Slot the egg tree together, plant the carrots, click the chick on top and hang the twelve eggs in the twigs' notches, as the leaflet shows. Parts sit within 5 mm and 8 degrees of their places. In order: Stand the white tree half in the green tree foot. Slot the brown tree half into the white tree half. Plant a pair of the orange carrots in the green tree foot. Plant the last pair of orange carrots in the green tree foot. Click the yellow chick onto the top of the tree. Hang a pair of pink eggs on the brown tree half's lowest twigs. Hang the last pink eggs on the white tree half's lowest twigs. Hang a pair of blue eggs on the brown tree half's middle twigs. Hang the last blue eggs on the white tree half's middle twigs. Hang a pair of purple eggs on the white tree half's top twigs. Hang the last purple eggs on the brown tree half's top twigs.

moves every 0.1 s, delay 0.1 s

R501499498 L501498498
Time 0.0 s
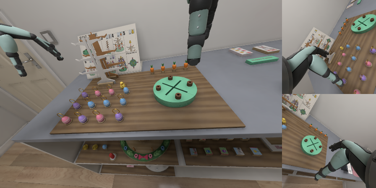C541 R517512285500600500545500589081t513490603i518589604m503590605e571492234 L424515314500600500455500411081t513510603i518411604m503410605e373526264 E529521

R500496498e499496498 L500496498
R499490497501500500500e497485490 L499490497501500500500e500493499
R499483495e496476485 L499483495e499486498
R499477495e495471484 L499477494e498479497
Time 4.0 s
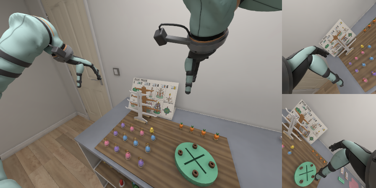C528 R534529314500600499548501588081t513490603i518589604m503590605e574495238 L441532345500600500452500412081t513510603i518411604m503410605e384534287 E529521

hold
hold
hold
hold
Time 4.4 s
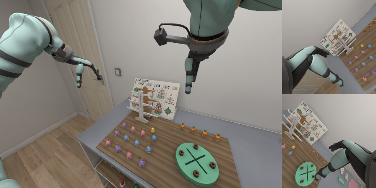C528 R535529314500600500547500588081t513490603i518589604m503590605e576495240 L442532346501600500452501412081t513510603i518411604m503410605e387534289 E529521

hold
hold
hold
hold
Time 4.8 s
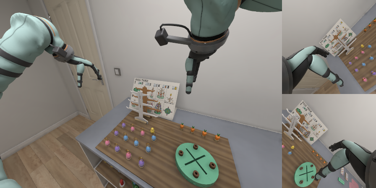C528 R535529314500600500547500588081t513490603i518589604m503590605e575495239 L442532346500600500452500412081t513510603i518411604m503410605e386534288 E529521

hold
E492508
E470531
E445557
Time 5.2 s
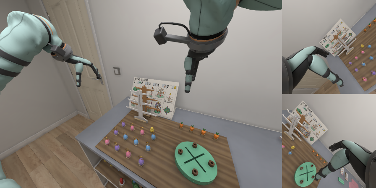C530 R531528316500600500544500590081t513490603i518589604m503590605e575494243 L437531344500600500456500410081t513510603i518411604m503410605e384533284 E526523

E429573
E435567
hold
hold
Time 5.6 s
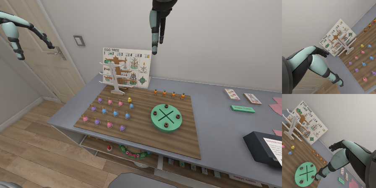C547 R506521323500600500519500598081t513490603i518589604m503590605e568487265 L408524326500600500481500402081t513510603i518411604m503410605e372526254 E511539

hold
hold
hold
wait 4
Ri501500500m501500500
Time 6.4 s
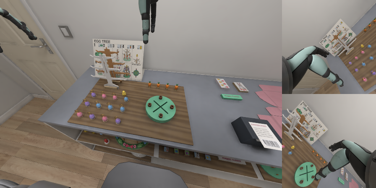C548 R504520324500600500517500599081t513490603i519589604m504590605e567487266 L406524324500600500483500401081t513510603i518411604m503410605e372525251 E510541

Ri502500500
Rm502500500
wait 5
R500500498499500502500
R498503496497500504500
R495506494494499508500e504505505
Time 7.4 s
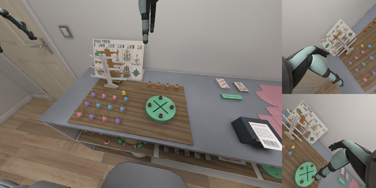C548 R503521324498600499517502599081t513490603i520589604m506590605e567487267 L406524324500600500483500401081t513510603i518411604m503410605e372525251 E510541

R492509492491499512500e507507506
R489510489488499516500e509509508
R485509486485499520500e512512510
R483507483482500524500e514515511
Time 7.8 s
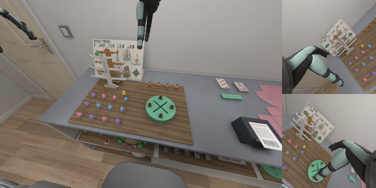C548 R498525319478596483513520597081t513490603i520589604m506590605e572491270 L406524324500600500483500401081t513510603i518411604m503410605e372525251 E510541

R481503480479502527500e516518512
R481496478475504531500e519521512
R482487478471506534500e522523511
R485478481467508536500e523526511
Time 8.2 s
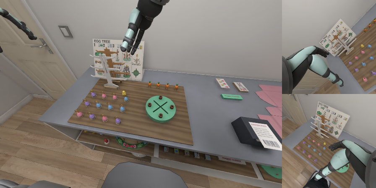C548 R488525310441568457501554584081t513490603i520589604m506590605e580499274 L406524324500600500483500401081t513510603i518411604m503410605e372525251 E510541

R491467486464510538500e525528510
R499458493460512539500e527531508
R509452502455513540500e527534507
R520449514450514539500e526535505
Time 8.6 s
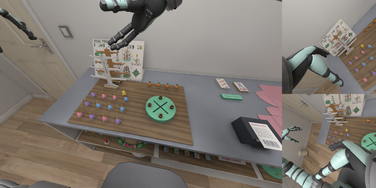C548 R483507306413496451471584545081t513490603i520589604m506590605e591511277 L406524324500600500483500401081t513510603i518411604m503410605e372525251 E510541

R533450526447514538500e527535501
R545457537444514538500e528535497
R555469545441513536500e528536494
R563484551439510535500e527536491
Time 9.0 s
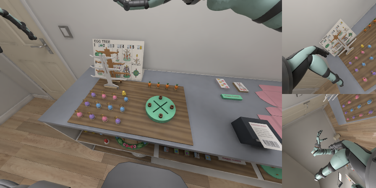C548 R499486321431428504428569489081t513490603i520589604m506590605e603525276 L406524324500600500483500401081t513510603i518411604m503410605e371525251 E510541

R568500552438508534500
R568516549438506533500
R565532543439504532500
R561544535441503531500
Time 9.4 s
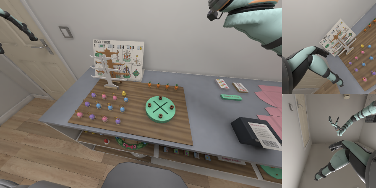C548 R529490346470444577407499464081t513490603i520589604m506590605e614539270 L406525324500600500483500401081t513510603i518411604m503410605e371526251 E510541

R555555525441503529500
R549566515442503525500e519521477
R544575504443503521500e518518475
R538578491444504517500e516514475
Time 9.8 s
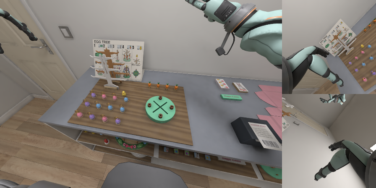C548 R553519356484518597419441497081t513490603i520589604m506590605e622549259 L405524324500600500483500401081t513510603i518411604m503410605e371525251 E510541

R533574478446504514500e514509475
R526567468450503511500e512506476
R519556462455502509500e509503479
R514545460460501508500e507502482
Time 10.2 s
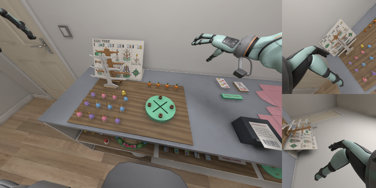C548 R566552345477578558433444549081t513490603i520589604m506590605e628552247 L405524324500600500483500401081t513510603i518411604m503410605e371525251 E510541

R512535460465500506500e506501485
R509527463471500504500e505501487
R507519469477500503500e503500491
R505512475482499503500e502499493
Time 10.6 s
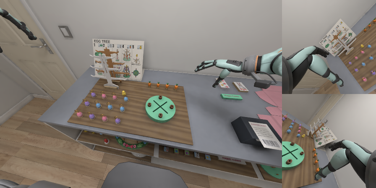C548 R570568327470594515438468572081t513490603i520589604m506590605e630552240 L405524324500600500483500401081t513510603i518411604m503410605e371525251 E510541

R503507481487499502500e501500496
R502503489492499501500
R501501495
hold
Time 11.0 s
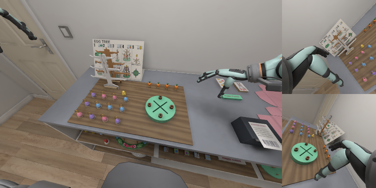C548 R571572319467594499438479575081t513490603i520589604m506590605e631552239 L406524324500600500483500401081t513510603i518411604m503410605e371525251 E510541

hold
hold
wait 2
R500498499
R500497498
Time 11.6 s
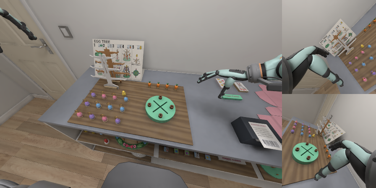C548 R571572319467594499437479575081t513490603i520589604m506590605e631552239 L406524324500600500483500401081t513510603i518411604m503410605e371525251 E510541

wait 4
Li501500500
Li502500500m501500500
Lm502500500
hold
hold
hold
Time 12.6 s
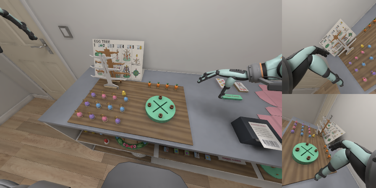C548 R571571319467594499437479575081t513490603i520589604m506590605e631552239 L406524324500600500483500401081t513510603i520411604m505410605e371525251 E510541

hold
L491503488502501500500t500499500i500504501m500502500
L482507476505502500500t500493501i500510501m500507500
L474510467507502499500t500488501i500514501m500512500
L468513462508502499500t500485501i500512500m500512500
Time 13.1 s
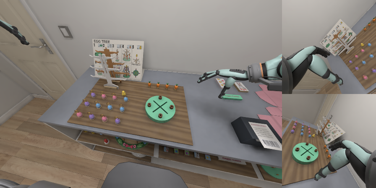C548 R571571319467594499437479575081t513490603i520589604m506590605e631552238 L398527316501600507481507402072t513504604i520421606m505417605e366537245 E510541

L466516461509503500500t500488500i500511500m500512500
L468519465510504500500t500489500i500511500m500512500
L476525481510504501500t500487500i500511500m500512500
L486528501510504501500t500488500i500512500m500512500
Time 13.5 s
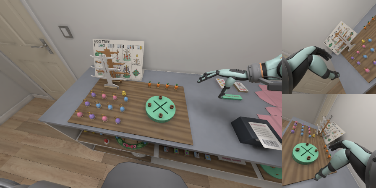C548 R571571319467594499437479575081t513490603i520589604m506590605e631552239 L385537304502597523476523406042t513489605i520435606m505433605e365561236 E510541

L502523523508504501500t500490500i500506500m500511500
L516516538504502502500t500497500i500504500m500505500
L523511543502501502500t500497500m500503500e503501527
L526508544501501502500t500498499i500503499m500502499e503496530
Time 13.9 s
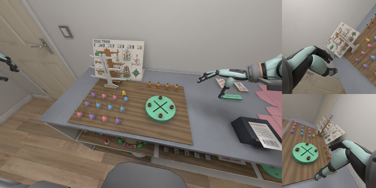C548 R571571319467594499438479575081t513490603i520589604m506590605e631552239 L390545318501595530472529409025t513480605i520442606m505442605e367569244 E510541

L527507543501500502500t500492498i500505499m500505499e503490528
L527506542501500503500t500499500i501500500m500501500e503485526
L527505542500500503500e504479528
L528505543500499502500
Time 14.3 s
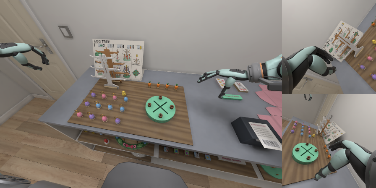C548 R571571319467594499437479575081t513490603i520589604m506590605e631552239 L402549338496596529471527408020t513477604i520444605m505445605e368561256 E510541

L530505543500499502500i500499500m500499500
L531505542499499503500e511470532
L530504540499498504500e517483540
L531503540499498505500e525499549
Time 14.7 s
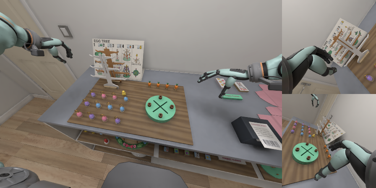C549 R571571319467594499437479575081t513490603i520589604m506590605e631551238 L414552356490596526471522407022t513478605i520443605m505444605e373548271 E510541

L535503539497498506500e534507555
L538504537496497507500e542506556
L541505534495496509500
L543505531494495512500
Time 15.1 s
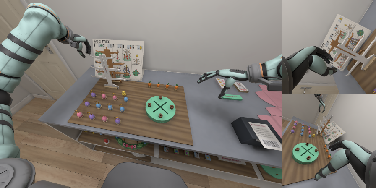C549 R571571319467594499437479575081t513490603i520589604m506590605e631551238 L430555373479596518473512404022t513478605i520443605m505444605e390550294 E510541

L542504525493494514500
L537504517494494514500
L525505509496496512500
L513505503497497509500
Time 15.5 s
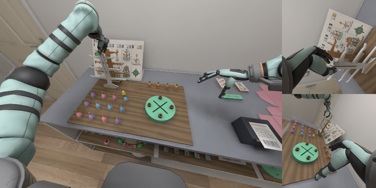C549 R571571319467594499438479575081t513490603i520589604m506590605e630551238 L445557381459591506480497402022t513478605i520443605m505444605e410547307 E510541

L504503500499498505500
L500500499
hold
L499499499500500500500
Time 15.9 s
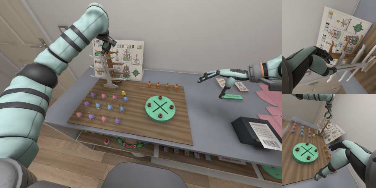C548 R571571319467594499437479575081t513490603i520589604m506590605e631551238 L446558382455589504482495402022t513478605i520443605m505444605e414546309 E510541

hold
hold
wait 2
L498498498
L498497497
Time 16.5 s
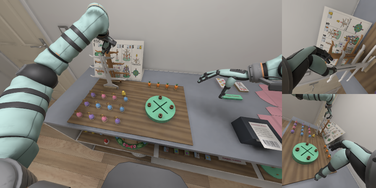C549 R571571319467594499437479575081t513490603i520589604m506590605e631551238 L446559382454589504482495402022t513478605i520443605m505444605e413546309 E510541

hold
hold
hold
L497506500
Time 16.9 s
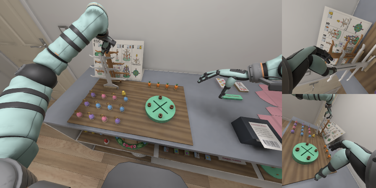C549 R571571319467594499438479575081t513490603i520589604m506590605e631551238 L446558382454589504482495402022t513478605i520443605m505444605e413546309 E510541

L494513500
L492514500
L493511500
L496506499
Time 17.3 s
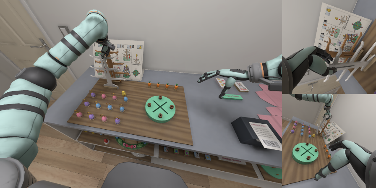C549 R571571319467594499437479575081t513490603i520589604m506590605e631551238 L444564382454589504482495402022t513478605i520443605m505444605e411549308 E510541

hold
hold
Lt500497500i500503500m500502500
Lt500495500i500505500m500504500
Lt500495500m500504500
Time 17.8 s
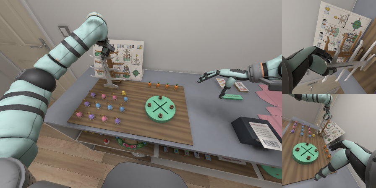C548 R571571319467594499438479575081t513490603i520589604m506590605e631551238 L443565382454589504482495402018t513476605i520446605m505445605e410550308 E510541

Lt500495500i500505500m500505500
Lt500495500i500505500m500505500
Lt500495500i500505500m500505500
Lt500495500i500506500m500505500
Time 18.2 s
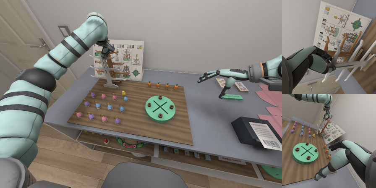C549 R571571319467594499438479575081t513490603i520589604m506590605e631551238 L443565382454589504482495402006t513470605i520452605m505451605e411550308 E510541

Lt500495500i500506500m500505500
Lt500499500i499502500m500501500
L499499499t501492497i498503498m500502498
Lt501486494i498505497m500504497
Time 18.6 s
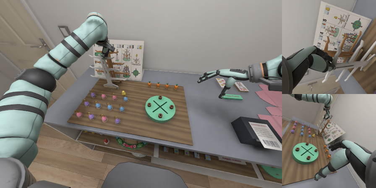C548 R571571319467594499438479575081t513490603i520589604m506590605e631551238 L443565382454589504482495402003t513469605i520454606m505453605e411550308 E510541

Lt502482492i498508496m499507496
Lt502484494
hold
hold
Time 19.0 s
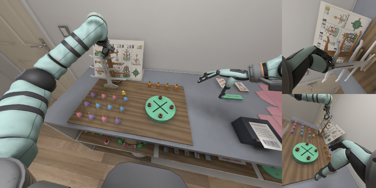C549 R571571319467594499437479575081t513490603i520589604m506590605e631551238 L443565382454589504482495402001t513467604i520454605m505454605e410550308 E510541

hold
L499492499
L499486499
L500489499
hold
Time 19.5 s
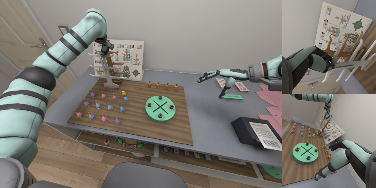C549 R571571319467594499438479575081t513490603i520589604m506590605e631551238 L443561382454589504482495402001t513467604i520454605m505454605e411548308 E510541

hold
L499498498
L499496498
L500488498500502500500
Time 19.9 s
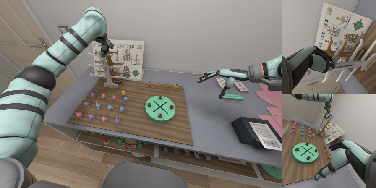C549 R571571319467594499438479575081t513490603i520589604m506590605e631551238 L443561382454589504482495402001t513467604i520454605m505454605e411548308 E510541

L501481497500505501500
L503479493501510502500
L505482488501515503500
L507485484501518503500
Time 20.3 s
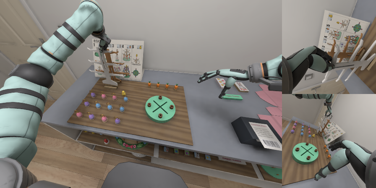C549 R571571319467594499437479575081t513490603i520589604m506590605e631551238 L445553380453587512467495406001t513467604i520454605m505454605e409545307 E510541

L509486481501518503500
L511487479501518503500t501485494
L513489477501518503500
L515490476501518503500
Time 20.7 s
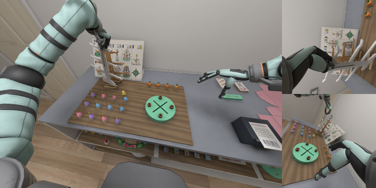C548 R571571319467594499437479575081t513490603i520589604m506590605e631551238 L450548372454585527443495418001t512467604i520454605m505454605e404545304 E510541

L515490476501518503500
L516491475501518503500
L518491475501518503500
L520491476501518503500
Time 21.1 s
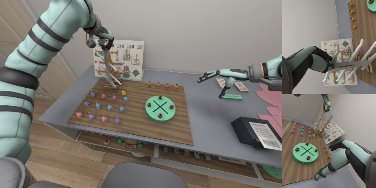C548 R571571319467594499437479575081t513490603i520589604m506590605e631551238 L458545362459581541423493437001t512467604i520454605m505454605e401544303 E510541

L522492476501518502500
L524493477501518502500e506505504
L527493478501518503500
L531494478501518503500
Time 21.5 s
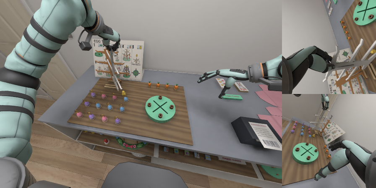C548 R571571319467594499437479575081t513490603i520589604m506590605e631551238 L469542353469579553409491460001t512467604i520454605m505454605e404545304 E510541

L533495479501518503500
L535496479501519503500
L537497479501519503500
L538499478502518504500e528504512
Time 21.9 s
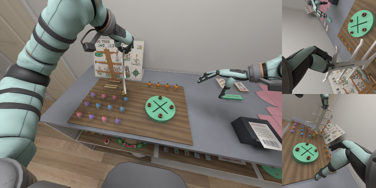C548 R571571319467594499437479575081t513490603i520589604m506590605e631551238 L485541344481576562402486487001t512467604i520454605m505454605e412544308 E510541

L538501476502518504500
L536502475501518504500
L534502474501517504500
L532503473501517505500
